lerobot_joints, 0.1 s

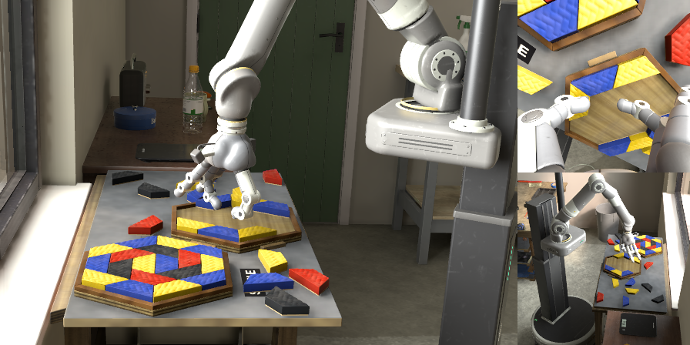R joints -37 36 12 116 -28 34 80, 394 351 912, 4 -2 -100, 91 -41 4, 43, tips 0 -34 158, 30 124 157, 0 32 160, -30 124 157. Torso joints 836. Base. Camera -270 1809 1465, 36 -89 -28, -92 -39 5
{"j1.pos": -37.4, "j2.pos": 36.1, "j3.pos": 12.1, "j4.pos": 115.7, "j5.pos": -28.1, "j6.pos": 34.3, "j7.pos": 79.6, "grip.pos": 28, "thumb_x.pos": 0.0, "thumb_y.pos": -34.3, "thumb_z.pos": 157.8, "index_x.pos": 30.3, "index_y.pos": 124.2, "index_z.pos": 157.5, "middle_x.pos": 0.0, "middle_y.pos": 31.6, "middle_z.pos": 160.2, "ring_x.pos": -30.3, "ring_y.pos": 124.2, "ring_z.pos": 157.5, "t1.pos": 836.1, "forward.pos": 0.0, "left.pos": 0.0, "turn_left.pos": 0.0}

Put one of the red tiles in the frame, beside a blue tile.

{"j1.pos": -32.4, "j2.pos": 40.1, "j3.pos": 14.2, "j4.pos": 107.7, "j5.pos": -29.6, "j6.pos": 39.5, "j7.pos": 68.2, "grip.pos": 28, "thumb_x.pos": 0.0, "thumb_y.pos": -34.3, "thumb_z.pos": 157.9, "index_x.pos": 30.3, "index_y.pos": 123.7, "index_z.pos": 158.0, "middle_x.pos": 0.0, "middle_y.pos": 30.9, "middle_z.pos": 160.1, "ring_x.pos": -30.3, "ring_y.pos": 123.7, "ring_z.pos": 158.0, "t1.pos": 836.1, "forward.pos": 0.0, "left.pos": 0.0, "turn_left.pos": 0.0}
